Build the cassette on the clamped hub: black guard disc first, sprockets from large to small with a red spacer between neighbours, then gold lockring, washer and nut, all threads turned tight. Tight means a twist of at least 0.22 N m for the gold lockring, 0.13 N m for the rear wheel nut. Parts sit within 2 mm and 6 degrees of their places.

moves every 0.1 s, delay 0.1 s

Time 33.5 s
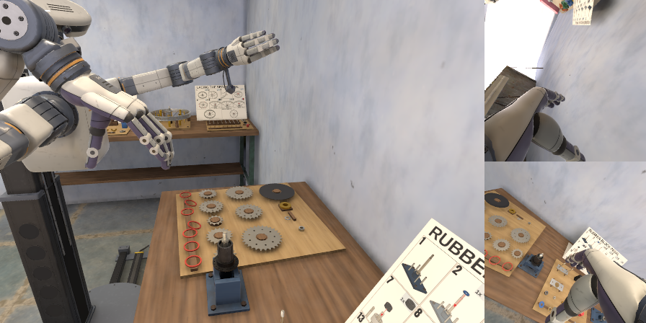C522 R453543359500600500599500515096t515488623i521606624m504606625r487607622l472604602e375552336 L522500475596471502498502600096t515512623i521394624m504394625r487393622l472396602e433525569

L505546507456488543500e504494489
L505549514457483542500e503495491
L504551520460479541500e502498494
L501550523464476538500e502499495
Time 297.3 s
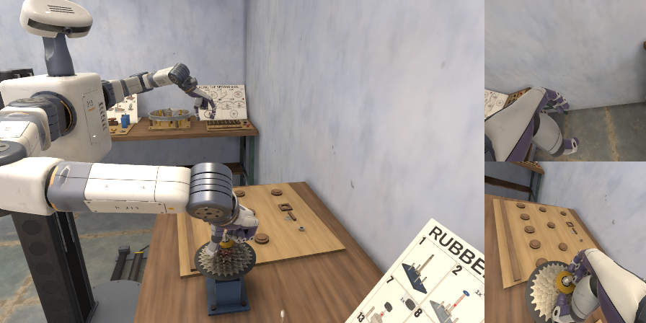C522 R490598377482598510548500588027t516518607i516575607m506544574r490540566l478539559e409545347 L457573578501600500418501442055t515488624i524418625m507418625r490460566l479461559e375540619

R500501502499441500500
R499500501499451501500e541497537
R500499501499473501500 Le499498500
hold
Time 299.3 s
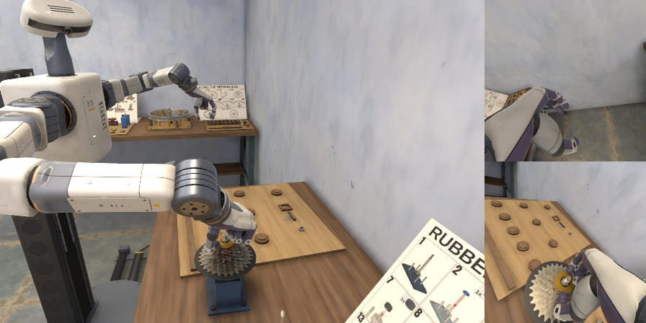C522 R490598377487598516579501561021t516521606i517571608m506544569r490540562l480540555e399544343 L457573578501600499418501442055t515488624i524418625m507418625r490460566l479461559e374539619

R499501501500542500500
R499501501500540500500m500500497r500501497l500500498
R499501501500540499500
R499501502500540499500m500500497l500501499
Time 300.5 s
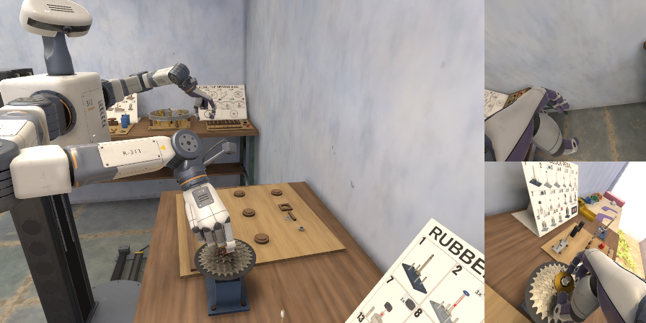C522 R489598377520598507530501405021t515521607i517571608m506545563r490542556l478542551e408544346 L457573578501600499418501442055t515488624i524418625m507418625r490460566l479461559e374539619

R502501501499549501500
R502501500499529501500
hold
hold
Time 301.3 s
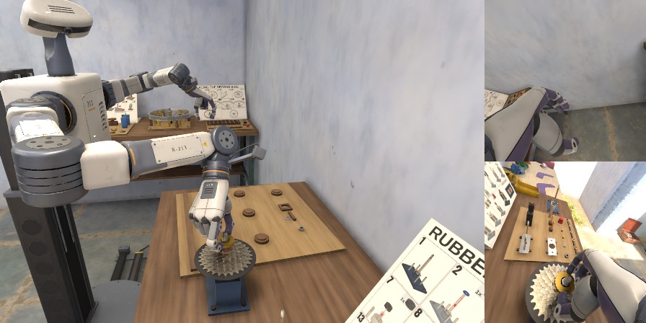C522 R490598377520598494471500404021t515522607i517571608m506545563r490542556l478542551e423546355 L457573578501600499418501442055t515488624i524418625m507418625r490460566l479461559e374539619

R502501498500448500500t498497500i499503500e457493472
R502501498499442500500t497496500
R501501498499441500500i500502500
R500500499500441500500t500499500i500502500m500500501r500500501l500500501
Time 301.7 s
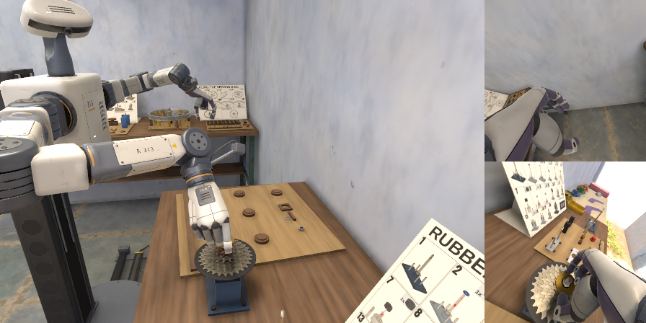C522 R490598377519598507533500406025t514519607i516574608m506545563r490542556l478542551e407544346 L457573578501600499418501442055t515488624i524418625m507418625r490460566l479461559e374539619

R500499499500442499500t502500500m500499505r500500503l500499504
R501499499500448499500m500498507r500499503l500499503
R501499499500453499500t502501500m500499508r500498507l501498505
R502499500500457499500m500500506l500499503
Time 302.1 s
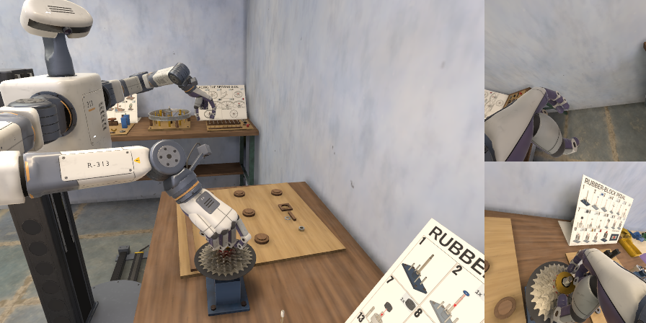C522 R490598377508598518589501455027t515518607i516575608m506544567r490542559l478541554e390543340 L457573578501600499418501442055t515488624i524418625m507418625r490460566l479461559e374539619

R502499499501458499500r500500504l500500503
R501500499501460500500m500500502r500500502l500500502
R501500499500460500500r500500502
R502500501500458499500m500500501
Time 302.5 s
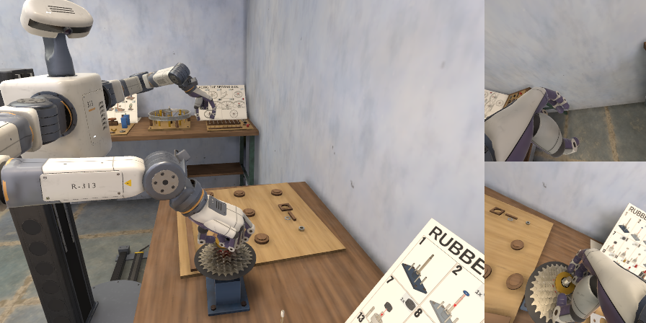C522 R490598377497598520599501511026t516518607i516575608m506543573r490541564l478540557e389543340 L457573578501600499418501442055t515488624i524418625m507418625r490460566l479461559e374539619

R502499501501456499500l501500501e529500508
R501500501501452500500
R501500501500447500500l500500501
R501500502500443500500e554504526
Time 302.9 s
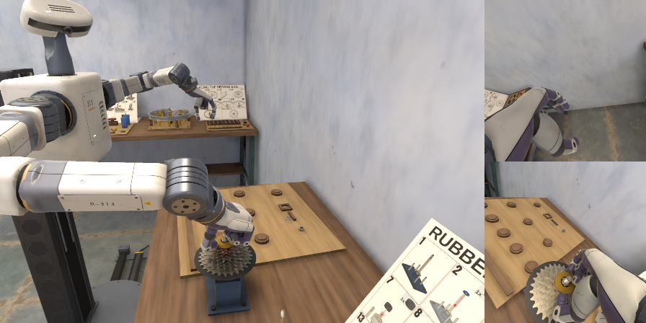C522 R490598377486598515576501565026t516519607i516575608m506543574r490540566l479540559e400544343 L457573578501600499418501442055t515488624i524418625m507418625r490460566l479461559e374538619

R501500503500441500500
R501499502500441500500
R500500502499441500500
R499500501499453501500
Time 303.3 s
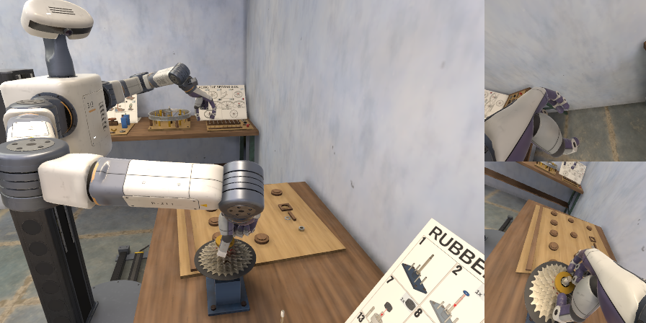C522 R490598377480598502507500600026t516519607i516575608m506543574r490540566l478540559e421546354 L457573578501600499418501442055t515488624i524418625m507418625r490460566l479461559e375540619

R499500501499475501500
R499500500499492501500
hold
hold
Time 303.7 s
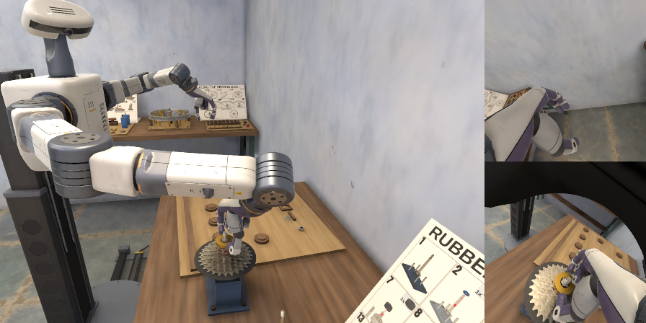C522 R490598378481598493465500594026t516519607i516575608m506543574r490540566l478540559e432546363 L457573578501600499418501442055t515488624i524418625m507418625r490460566l479461559e375540619

hold
hold
R500500499500502500500t501505500i501495500
R500500498500505500500e498496497
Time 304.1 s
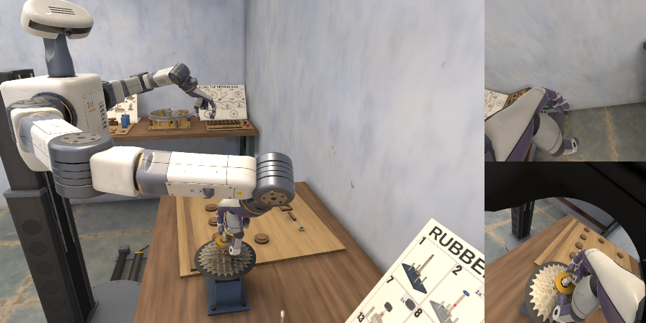C522 R490598378480598493465500594026t516519607i516575608m506543574r490540566l478540559e432546363 L457573578501600499418501442055t515488624i524418625m507418625r490460566l479461559e375540619

R500500498500513500500i501495500
R500500499500522500500t500498499i500499499
R500501499500537500500t500500499i500497499m500500499r500500499
R500501498500550500500t500501499i500496498m500500497r500500497l501500498
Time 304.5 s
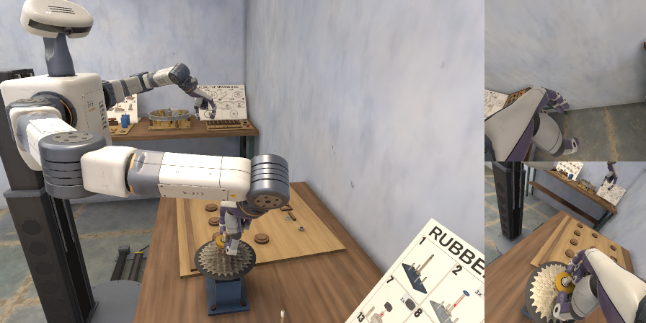C522 R490598377479598496481500598021t516522607i517572608m506543574r490540566l478540559e428545360 L457573578501600499418501442055t515488624i524418625m507418625r490460566l479461559e374539619

R500501497500557500500t501503499e443495461
R499500497500559499500t501503499i500495499m500500497r500500497l501500497
R499501498500557499500m500500497r500500497
R499501499501555499500m500500497l500500498
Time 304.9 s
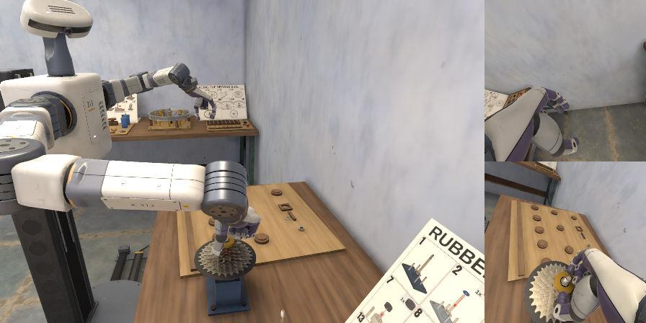C522 R490598377481598509551501586021t516521606i517572607m506543571r490540563l479540557e409544347 L457573578501600499418501442055t515488624i524418625m507418625r490460566l479461559e374539619

R499501499501550499500m500500497r500501498l500501498
R498501500500545499500
R499501500500541500500
R499501501500540500500
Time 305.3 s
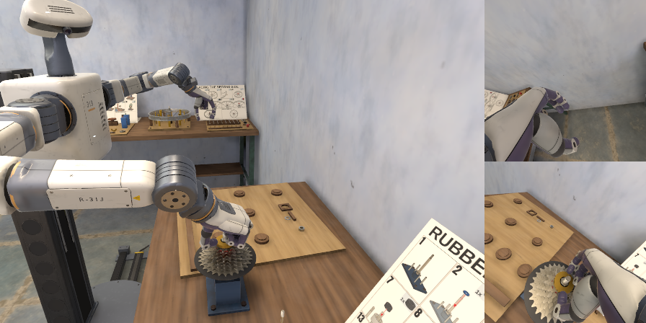C522 R490598377493598519594501534021t516521606i517572607m506544568r490541560l479540555e392543341 L457573578501600499418501442055t515488624i524418625m507418625r490460566l479461559e374539619

R499502501500540500500
R499502501500540500500
R500502501500542500500
R500501501499544500500
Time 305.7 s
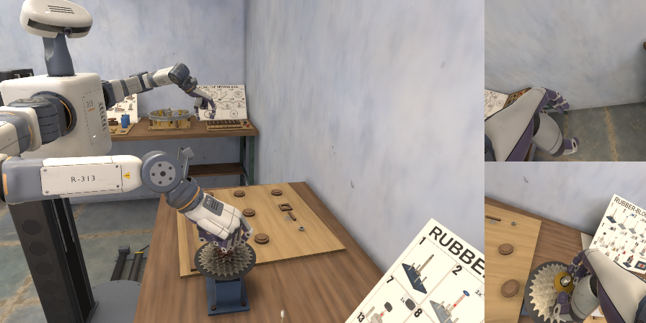C522 R490598377504598521598501479021t516521606i517572607m506544567r490541560l479541554e387543340 L457573578501600499418501442055t515488624i524418625m507418625r490460566l479461559e374539619

R500502501499549500500
R501502501499553500500e542500513
R501502501499558500500
R502502501499559501500
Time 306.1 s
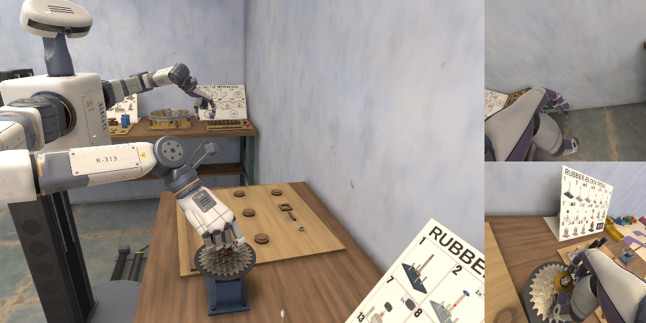C522 R489598377516598514565500424021t516521606i517571607m506544567r490541560l479541554e397544342 L457573578501600499418501442055t515488624i524418625m507418625r490460566l479461559e375539619

R502502501500559501500e556502529
R503502501500559501500
R502502500499549501500
R502502500499529501500
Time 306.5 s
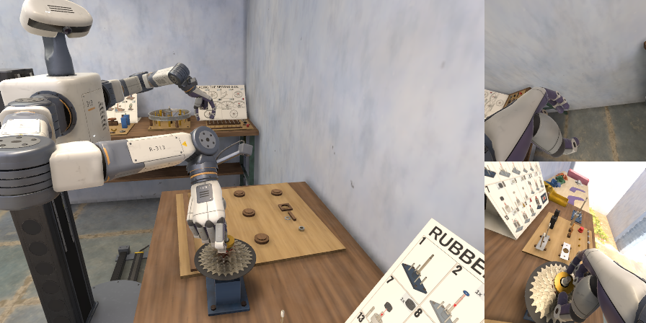C522 R489598377522598499491501400021t515521606i517571607m506544567r490541560l479541554e417544352 L457573578501600499418501442055t515488624i524418625m507418625r490460566l479461559e375539619

hold
hold
R502502498
R501501499500500500500t503503500
